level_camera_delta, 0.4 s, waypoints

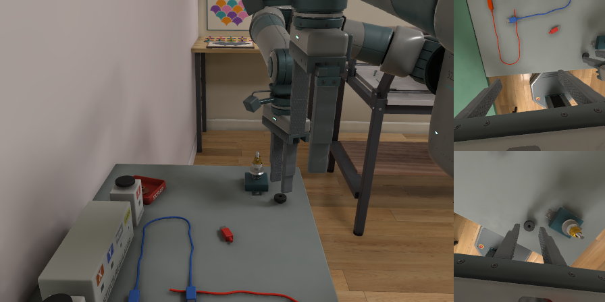R 124 431 811, 0 100 0, -34 0 94, 43. L 118 230 554, 0 100 0, -3 0 100, 128. Camera 483, 0 40 92, 100 -1 0

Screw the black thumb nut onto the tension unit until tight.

R500537500499500500500 L500500500500500500500
